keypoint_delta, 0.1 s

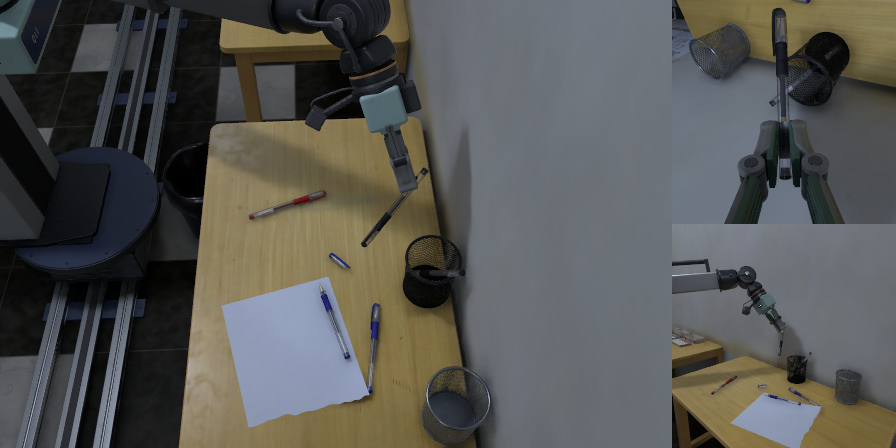R 94 653 518, 32 80 -50, 3 52 85, 8. Base. Camera 880, 0 83 56, 100 1 0

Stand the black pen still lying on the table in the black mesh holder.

R505491467508504510521489497 B500500500
